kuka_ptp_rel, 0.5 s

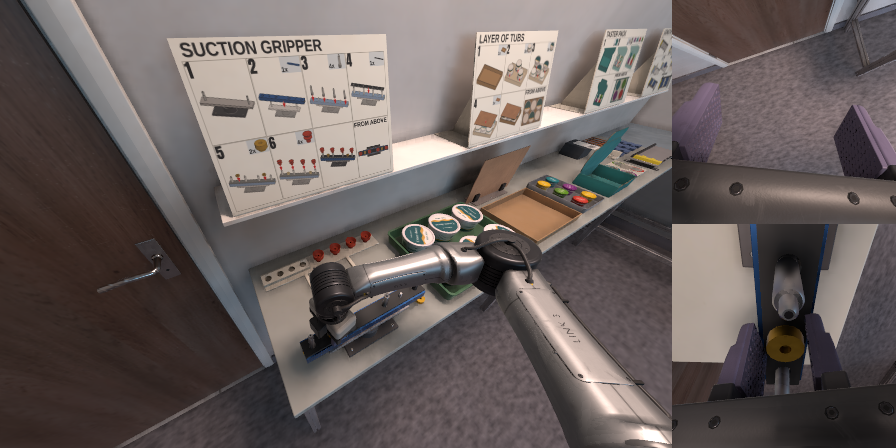R joints 82 36 -91 116 -98 87 152, 447 -118 99, 0 0 -100, -95 -30 0, 35. L joints 66 122 -39 136 -72 64 0, 294 457 370, 62 -4 -79, -34 -91 -22, 94. Torso joints 327. Base. Head -24 42. Camera 237 -34 634, 68 -30 -67, -41 -91 0

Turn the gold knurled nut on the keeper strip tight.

R: PTP_REL {A1 -0.27, A2 -0.07, A3 0.10, A4 -0.08, A5 -0.22, A6 0.06, A7 8.20}
R: GRIP(37.2)
L: PTP_REL {A1 0.05, A2 0.07, A3 -0.25, A4 0.10, A5 -0.12, A6 -0.16, A7 -0.02}
SET_torso({t1 1.1})
